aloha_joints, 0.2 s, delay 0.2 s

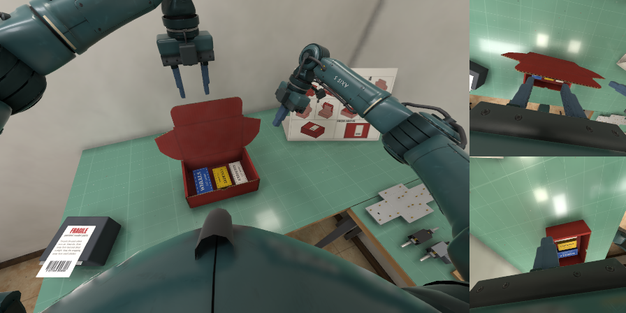R joints 73 31 -59 63 -94 97 -73, 573 -191 181, -8 33 -94, -98 -22 1, 0. L joints 100 15 -80 68 95 -105 67, 534 63 329, 0 0 -100, 21 -98 0, 51. Torso joints 422. Base. Head -5 49. Camera 107 -6 547, 66 -5 -75, -8 -100 0
[1.753, 0.253, -1.396, 1.179, 1.652, -1.836, 1.167, 0.46, 1.267, 0.538, -1.036, 1.103, -1.636, 1.686, -1.279, 0.00, 0.422, 0.000, 0.000, 0.000, -0.081, 0.850]

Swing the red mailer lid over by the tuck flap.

[1.707, 0.271, -1.408, 1.222, 1.625, -1.800, 1.183, 0.46, 1.266, 0.539, -1.036, 1.105, -1.636, 1.686, -1.279, 0.03, 0.422, 0.000, 0.000, 0.000, -0.080, 0.850]
